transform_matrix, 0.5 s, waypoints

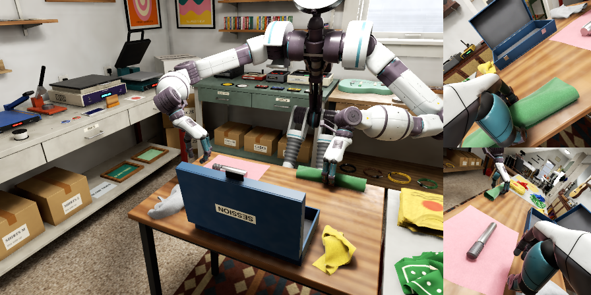R 733 -299 918, 0 0 -100, 11 99 0, 44, tips 21 26 153, 30 90 155, 6 90 154. L 518 193 824, 0 1 -100, -100 6 0, 39, tips 21 -25 154, 31 -84 155, 6 -85 155. Base. Camera 1655 294 1456, -80 -42 -42, -45 89 -2
right matrix: -0.994 0.106 0.003 0.733 0.106 0.994 -0.001 -0.299 -0.003 -0.001 -1.000 0.918; gripper: 0.044; thumb: 0.021 0.026 0.153; index: 0.030 0.090 0.155; middle: 0.006 0.090 0.154
left matrix: -0.059 -0.998 -0.002 0.518 -0.998 0.059 0.012 0.193 -0.012 0.003 -1.000 0.824; gripper: 0.039; thumb: 0.021 -0.025 0.154; index: 0.031 -0.084 0.155; middle: 0.006 -0.085 0.155
base: 0.000 0.000 0.000

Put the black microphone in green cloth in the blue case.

right matrix: -0.994 0.106 0.003 0.732 0.106 0.994 -0.001 -0.299 -0.003 -0.001 -1.000 0.918
left matrix: -0.059 -0.998 -0.002 0.518 -0.998 0.059 0.012 0.193 -0.012 0.003 -1.000 0.825; gripper: 0.017; thumb: 0.023 -0.052 0.148; index: 0.030 -0.068 0.151; middle: 0.006 -0.075 0.152
